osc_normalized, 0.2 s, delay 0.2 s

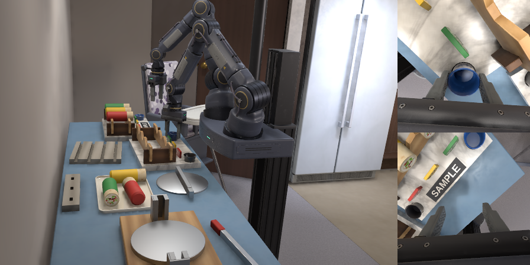R 322 -404 171, 0 0 -100, -68 -74 0, 65. L 286 -153 47, 2 1 -100, 74 -68 0, 51. Base. Camera 668 1553 590, -27 -92 -29, -96 27 6

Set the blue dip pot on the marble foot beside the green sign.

[0.000, 0.000, 0.000, 0.000, 0.000, 0.000, -0.18, -0.001, 0.002, -0.027, 0.000, 0.000, 0.000, 0.13, 0.000, 0.000, 0.000]
